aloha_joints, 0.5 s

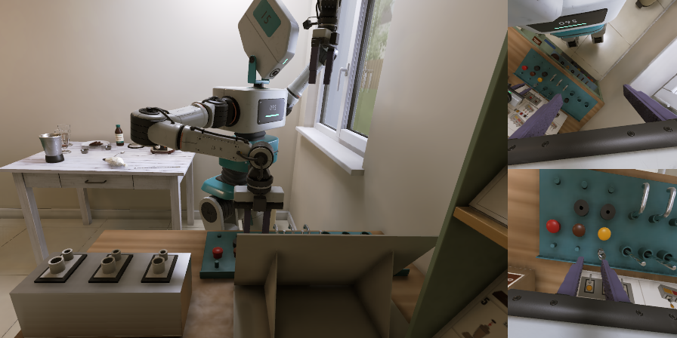R joints 81 82 -91 113 85 -82 81, 373 -408 101, -1 0 -100, 76 64 -1, 36. L joints 145 13 -89 73 -39 114 -107, 320 40 546, 0 0 -100, 0 100 0, 128. Torso joints 392. Base. Camera 720 -933 539, -54 78 -33, 81 59 5
[2.523, 0.225, -1.553, 1.279, -0.686, 1.996, -1.874, 1.00, 1.410, 1.433, -1.585, 1.973, 1.486, -1.426, 1.418, 0.28, 0.392, 0.000, 0.000, 0.000]

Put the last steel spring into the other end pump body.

[2.520, 0.228, -1.554, 1.286, -0.686, 1.992, -1.872, 1.00, 1.439, 1.366, -1.648, 1.967, 1.471, -1.391, 1.480, 0.28, 0.394, 0.000, 0.000, -0.001]
